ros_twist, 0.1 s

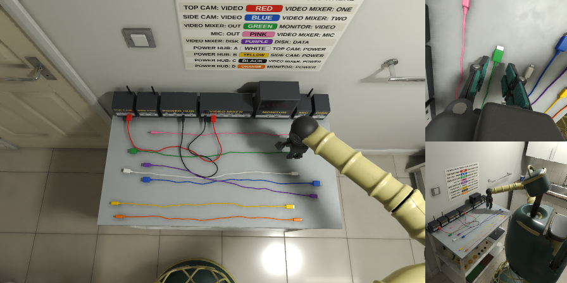R 698 -446 47, 1 -11 -99, -100 5 -1, 38. Base. Camera 371 -115 1119, 33 -1 -94, -4 -100 0

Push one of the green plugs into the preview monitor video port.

twist: {linear: {x: 0.022, y: 0.002, z: -0.078}, angular: {x: 0.00, y: 0.00, z: 0.00}}
gripper: {position: 0.029}
cmd_vel: {linear: {x: 0.000, y: 0.000}, angular: {z: 0.00}}
